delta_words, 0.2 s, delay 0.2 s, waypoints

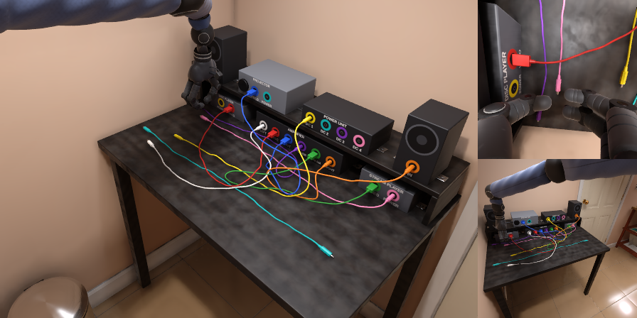R -125 712 1291, -5 100 4, -69 0 -73, 18, tips 0 -21 159, 15 20 160, -15 19 160. Base. Camera 775, 1 60 80, 100 -1 0

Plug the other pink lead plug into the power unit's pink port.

R right 2 down 7 near 3 cw 1 open 1t500499500i500501500m500501500 B500500500
